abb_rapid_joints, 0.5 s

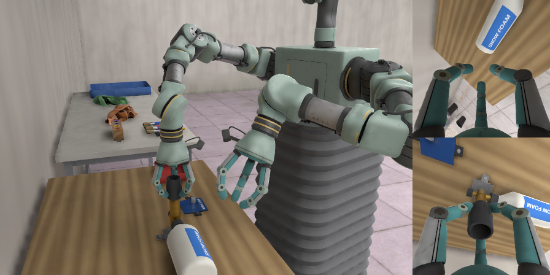R joints 110 2 -137 75 -70 65 153, 559 -28 992, -1 0 -100, 47 88 -1, 35, tips 0 -26 146, 20 14 145, -24 11 145. L joints 78 48 -72 121 -158 112 -104, 541 222 1074, 50 0 -87, -62 -69 -36, 36, tips 0 26 147, 22 -13 147, -22 -13 147. Torso joints 447. Base. Camera 968 776 1433, -51 -80 -31, -84 54 -1
T_ROB_R: MoveAbsJ [109.7,1.5,-136.7,75.0,-69.9,64.9,153.1], vmax, fine, tool0;
T_ROB_R: g_MoveTo 34.9;
T_ROB_R: Set_thumb [0.0,-25.9,145.8];
T_ROB_R: Set_index [19.9,13.8,145.4];
T_ROB_R: Set_middle [-23.6,11.3,145.4];
T_ROB_L: MoveAbsJ [77.8,47.7,-71.9,121.0,-157.7,111.7,-104.2], vmax, fine, tool0;
T_ROB_L: g_MoveTo 35.8;
T_ROB_L: Set_thumb [0.0,26.1,146.7];
T_ROB_L: Set_index [22.4,-12.7,146.9];
T_ROB_L: Set_middle [-22.4,-12.8,146.9];
Set_torso [446.9];
Set_base [0.0,0.0,0.0];

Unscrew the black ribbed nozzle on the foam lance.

T_ROB_R: MoveAbsJ [105.8,5.7,-126.6,75.4,-83.4,73.2,84.8], vmax, fine, tool0;
T_ROB_R: g_MoveTo 19.4;
T_ROB_R: Set_thumb [0.0,9.4,124.7];
T_ROB_R: Set_index [-18.7,-11.3,112.5];
T_ROB_R: Set_middle [17.8,-9.2,113.4];
T_ROB_L: MoveAbsJ [77.9,47.8,-71.8,121.1,-157.6,111.8,-104.2], vmax, fine, tool0;
T_ROB_L: g_MoveTo 36.4;
T_ROB_L: Set_thumb [0.0,26.2,146.7];
T_ROB_L: Set_index [22.8,-12.8,147.0];
T_ROB_L: Set_middle [-22.8,-13.0,147.0];
Set_torso [446.1];
Set_base [-0.1,0.0,0.0];
